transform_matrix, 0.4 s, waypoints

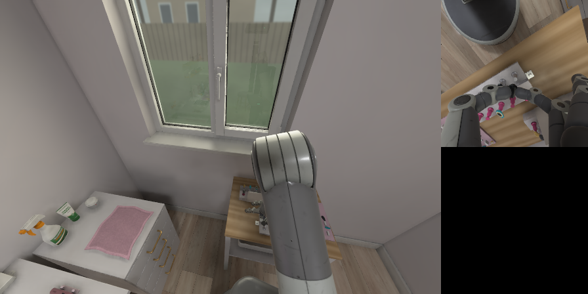R 457 83 89, 1 1 -100, 42 91 2, 6, tips 0 -18 158, 30 115 165, 0 11 159, -30 115 165. Base. Camera 21 187 891, 74 28 -62, 35 -94 0
matrix: -0.907 0.420 0.010 0.457 0.420 0.907 0.014 0.083 -0.003 0.017 -1.000 0.089; gripper: 0.006; thumb: 0.000 -0.018 0.158; index: 0.030 0.115 0.165; middle: 0.000 0.011 0.159; ring: -0.030 0.115 0.165
base: 0.000 0.000 0.000

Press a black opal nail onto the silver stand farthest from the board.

matrix: -0.924 0.382 0.009 0.456 0.382 0.924 0.014 0.089 -0.003 0.017 -1.000 0.081; gripper: 0.000; thumb: 0.000 -0.015 0.157; index: 0.030 0.114 0.164; middle: 0.000 0.007 0.158; ring: -0.030 0.114 0.164
